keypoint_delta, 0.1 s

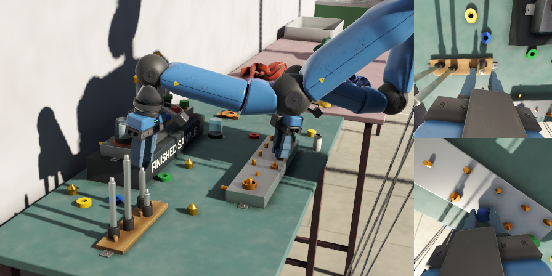R 234 596 1492, -14 99 -5, -37 0 93, 29. L -142 512 1217, -12 99 8, 53 0 85, 31. Base. Camera 655, 1 35 94, 100 -3 0

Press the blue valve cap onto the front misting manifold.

R499517500497500513507501487 L499501500499501500499501500 B500500500
